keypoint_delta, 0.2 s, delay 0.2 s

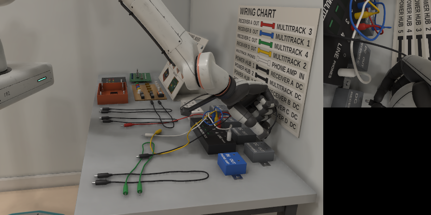R 303 356 764, 65 70 -29, 42 -1 91, 0, tips 24 54 155, 27 79 157, 9 65 88, -15 62 79, -32 59 72. Base. Camera 422, 0 34 94, 100 0 0

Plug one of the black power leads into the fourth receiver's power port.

R496507502t501508496i501492496m500500500r500499500l501501500 B500500500
